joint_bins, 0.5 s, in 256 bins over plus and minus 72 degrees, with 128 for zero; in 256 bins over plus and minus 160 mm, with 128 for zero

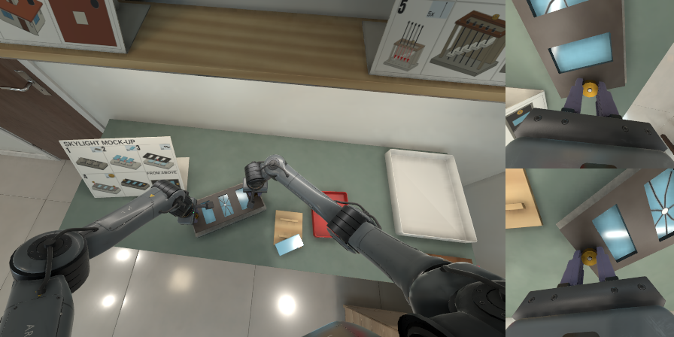R joints 23 9 -29 59 -55 -67 99, 468 -128 78, 0 0 -100, 37 93 0, 27. L joints 65 15 -119 64 -48 -7 -151, 463 143 78, 0 0 -100, -92 39 0, 27. Torso joints 668. Base. Camera 215 -21 977, 37 -14 -92, -36 -93 0

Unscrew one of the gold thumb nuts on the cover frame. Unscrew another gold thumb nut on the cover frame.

137 133 110 124 118 142 98 49 121 131 144 126 121 119 170 49 128 128 128 128
